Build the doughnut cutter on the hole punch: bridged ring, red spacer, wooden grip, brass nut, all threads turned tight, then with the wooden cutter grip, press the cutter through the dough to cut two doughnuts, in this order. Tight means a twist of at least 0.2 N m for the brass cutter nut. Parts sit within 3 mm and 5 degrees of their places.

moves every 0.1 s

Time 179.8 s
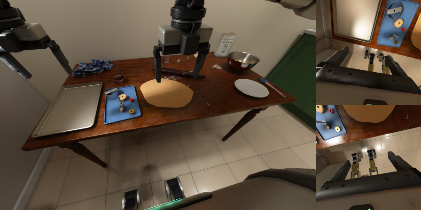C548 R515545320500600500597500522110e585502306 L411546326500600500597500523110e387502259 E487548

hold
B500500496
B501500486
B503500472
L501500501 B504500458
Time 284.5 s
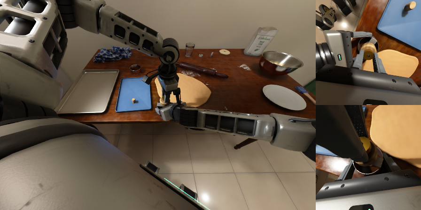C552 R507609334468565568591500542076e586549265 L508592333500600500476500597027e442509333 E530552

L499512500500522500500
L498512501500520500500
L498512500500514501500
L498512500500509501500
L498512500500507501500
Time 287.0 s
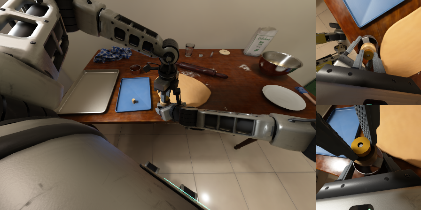C552 R508609334468566568591500542076e586549265 L509592333501600500562499578027e441511333 E530552

L498512500500517501500
L498512500500512500500
L498512500500509500500
L498512500500508501500
L498512500500507501500e503502501
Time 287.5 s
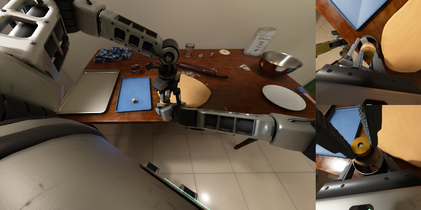C552 R508609334468566568591500542076e585549266 L509592333501600500575499566027e441511333 E530552

L498512500500507501500e503503501
L498512500500508501500e502503501
L498512500500508500500e502504501
L498512500500508500500
L498512500500507500500
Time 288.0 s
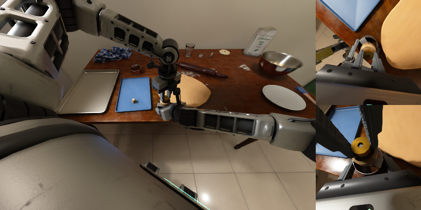C552 R508609334469566568591500542076e585549266 L509592333501600501582499557027e441511333 E530552

L498512500500507501500
L498512500500508501500
L498512500500508500500
L498512500499508500500
L498512500499508501500
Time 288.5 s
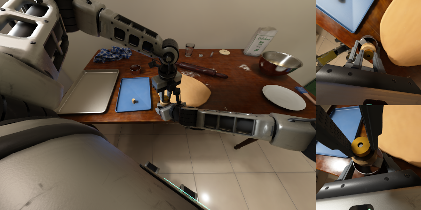C552 R508609334469566568591500542076e585549266 L509592333501600500588499548027e441511333 E530552

L498512500500508501500
L498512500500508500500
L498512500500507501500
L498512500500510501500
L498512500500516500500
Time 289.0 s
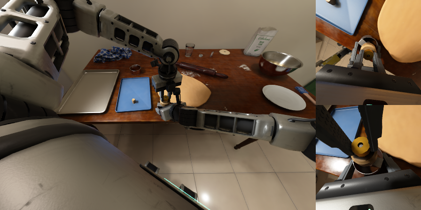C552 R508609334469566568591500541076e585549266 L509592333501600501594499535027e441511333 E530552

L498512500499519500500
L498512500499520501500
L498512500500520501500
L498512500500520500500
L498512500500520500500e502504501
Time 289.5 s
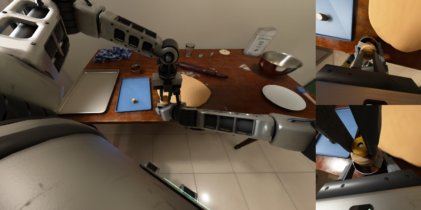C552 R508609334469566568591500541076e585549266 L509592333501600500600499503027e441512333 E530552

L498512500500520501500e502503501
R500501501500500500500 L500501501500495500500e499501500
hold
hold
hold
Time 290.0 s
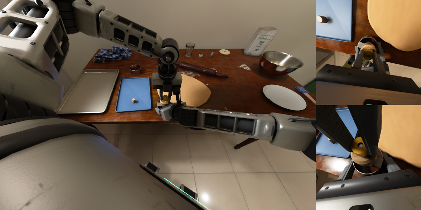C552 R507609334468566568591500542076e585549265 L508592333501600501600499503027e441512333 E530552

hold
L500501500499504500500
L500501500499507500500
L500501500500507500500
hold
hold
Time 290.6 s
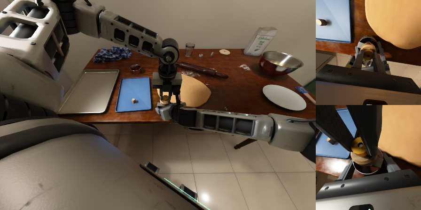C552 R508609334470566569592500540076e585549265 L509592333501600500600499497027e441512333 E530552

L500501500500500500500
R500501500500498500514 L500501500499499500511
hold
hold
hold
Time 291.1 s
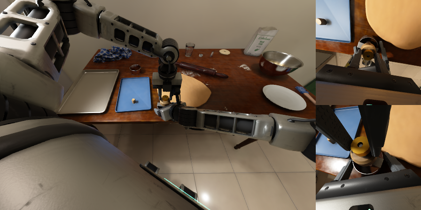C552 R508609334469566568591500541090e585549265 L509592333501600499600499498038e441512333 E530552

R500500499
R502498497
R504496493
R506493488
R508490481
